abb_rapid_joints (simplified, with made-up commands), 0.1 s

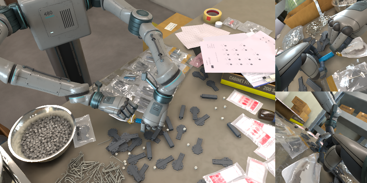R joints 101 25 54 95 -35 29 -53, 627 87 820, 45 42 -79, 57 54 62, 0, tips 16 40 104, 21 50 102, 7 32 70, -8 29 64, -17 31 56. L joints 82 20 106 39 -54 -90 -11, 680 122 808, -24 4 -97, -55 81 17, 0, tips 19 -35 104, 19 -60 104, 7 -33 70, -8 -29 64, -17 -31 57. Torso joints 688. Camera 1129 -127 1562, -60 29 -74, 48 88 -5
T_ROB_R: MoveAbsJ [101.2,25.4,54.4,95.2,-34.5,28.7,-53.2], v10, fine, tool0;
T_ROB_R: g_MoveTo 0.0;
T_ROB_R: Set_thumb [16.0,40.0,104.0];
T_ROB_R: Set_index [20.8,50.5,101.8];
T_ROB_R: Set_middle [6.8,32.1,70.1];
T_ROB_R: Set_ring [-8.0,28.9,63.9];
T_ROB_R: Set_little [-17.0,30.8,56.3];
T_ROB_L: MoveAbsJ [81.5,20.0,105.7,38.6,-54.5,-90.1,-10.6], v10, fine, tool0;
T_ROB_L: g_MoveTo 0.0;
T_ROB_L: Set_thumb [19.4,-34.6,104.2];
T_ROB_L: Set_index [18.7,-59.8,104.4];
T_ROB_L: Set_middle [7.1,-32.6,69.7];
T_ROB_L: Set_ring [-7.8,-28.8,64.3];
T_ROB_L: Set_little [-16.9,-30.6,56.7];
Set_torso [688.0];

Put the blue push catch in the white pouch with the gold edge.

T_ROB_R: Set_thumb [17.9,47.1,100.0];
T_ROB_R: Set_index [21.4,45.2,97.8];
T_ROB_R: Set_middle [6.7,32.0,70.0];
T_ROB_R: Set_ring [-8.6,29.3,62.3];
T_ROB_R: Set_little [-16.7,31.0,57.4];
T_ROB_L: MoveAbsJ [81.7,19.3,105.4,38.0,-54.2,-90.9,-10.7], v30, fine, tool0;
T_ROB_L: Set_thumb [20.1,-48.5,95.4];
T_ROB_L: Set_index [21.5,-46.9,96.4];
T_ROB_L: Set_middle [7.0,-32.7,70.2];
T_ROB_L: Set_ring [-8.6,-28.4,63.1];
T_ROB_L: Set_little [-15.7,-30.9,58.1];
